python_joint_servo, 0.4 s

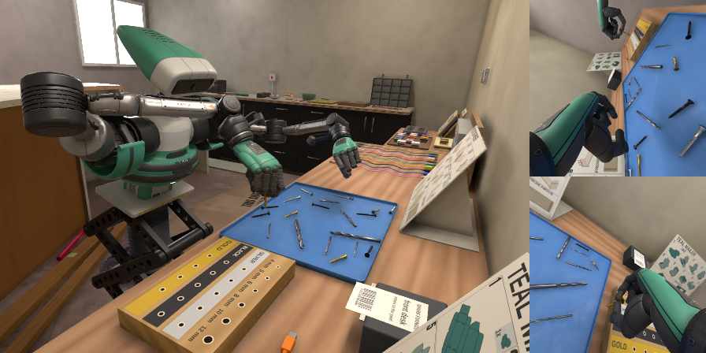R joints 145 47 -113 121 76 -76 84, 531 -128 138, 6 0 -100, 99 -16 6, 0, tips 18 36 106, 19 52 108, 6 44 66, -10 42 59, -22 41 53. L joints 82 62 -53 93 112 -55 -68, 633 213 109, 49 -19 -85, -13 95 -28, 12, tips 18 -28 106, 17 -66 108, 6 -44 74, -9 -40 66, -21 -39 59. Torso joints 136. Base. Camera 862 -737 426, -46 83 -32, 87 49 4
right.servo_j([2.534, 0.826, -1.964, 2.118, 1.320, -1.330, 1.464])
right.gripper.move(0.000)
right.move_thumb(0.018, 0.036, 0.106)
right.move_index(0.019, 0.052, 0.108)
right.move_middle(0.006, 0.044, 0.066)
right.move_ring(-0.010, 0.042, 0.059)
right.move_little(-0.022, 0.041, 0.053)
left.servo_j([1.426, 1.077, -0.931, 1.624, 1.951, -0.958, -1.190])
left.gripper.move(0.012)
left.move_thumb(0.018, -0.028, 0.106)
left.move_index(0.017, -0.066, 0.108)
left.move_middle(0.006, -0.044, 0.074)
left.move_ring(-0.009, -0.040, 0.066)
left.move_little(-0.021, -0.039, 0.059)
torso.move(0.136)
base.move(0.000, 0.000, 0.000)

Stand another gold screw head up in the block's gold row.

right.servo_j([2.591, 0.915, -2.111, 2.137, 1.287, -1.663, 1.804])
right.move_thumb(0.018, 0.039, 0.105)
right.move_index(0.019, 0.049, 0.106)
right.move_ring(-0.010, 0.041, 0.059)
left.servo_j([1.595, 0.900, -1.082, 1.287, 1.733, -1.069, -0.695])
left.move_index(0.018, -0.065, 0.108)
left.move_ring(-0.010, -0.040, 0.065)
left.move_little(-0.021, -0.040, 0.059)
torso.move(0.135)
